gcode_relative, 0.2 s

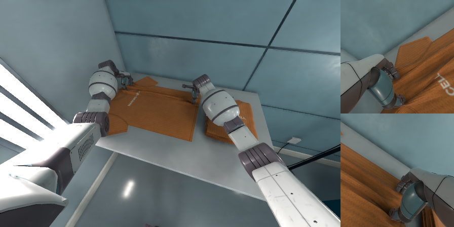R 907 45 21, 1 1 -100, 100 1 1, 55, tips 22 20 153, 30 96 154, 5 96 154. L 905 618 21, 0 1 -100, -100 -1 0, 55, tips 21 -21 153, 30 -96 154, 6 -96 154. Base. Head 17 49. Camera 204 22 623, 63 20 -75, 30 -96 0

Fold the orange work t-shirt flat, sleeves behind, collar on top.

T1 G91 G1 X-0.7 Y0.4 Z0.9 A0.0 B0.0 C0.0 S59.5
T1 M100 (thumb) 0.0 1.8 0.0
T1 M100 (index) 0.0 -2.4 -0.1
T1 M100 (middle) 0.3 -1.7 -0.3
T2 G91 G1 X0.0 Y0.0 Z0.0 A0.0 B0.0 C0.0 S60.4
T2 M100 (thumb) -0.2 -2.1 0.1
T2 M100 (index) 0.0 1.5 -0.1
T2 M100 (middle) -0.3 1.1 -0.2
